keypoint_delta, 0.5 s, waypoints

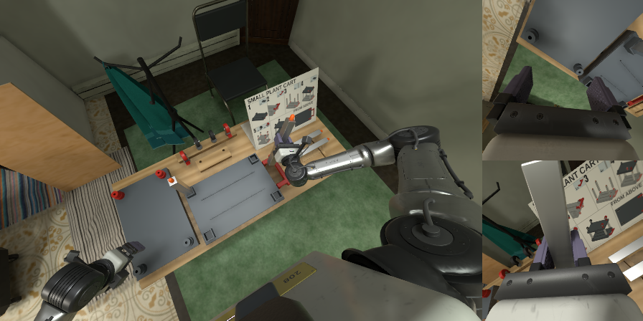R 167 611 336, -18 19 96, 96 26 13, 30. L -359 604 -107, -2 100 8, 55 -6 83, 94. Base. Head -29 69. Camera 869, 0 93 36, 100 0 0

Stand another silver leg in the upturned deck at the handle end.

R445514497480449488422428490 L500500500 B500500500
